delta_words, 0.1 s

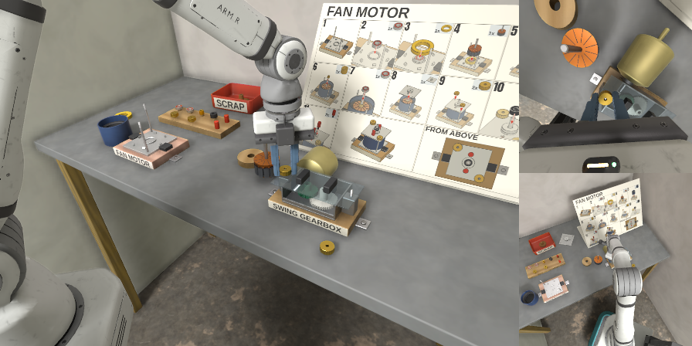R 23 385 576, 0 100 -1, 100 0 4, 25. Base. Camera 461, -4 56 83, 100 8 0

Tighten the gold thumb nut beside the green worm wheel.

R away 2 cw 3 close 11
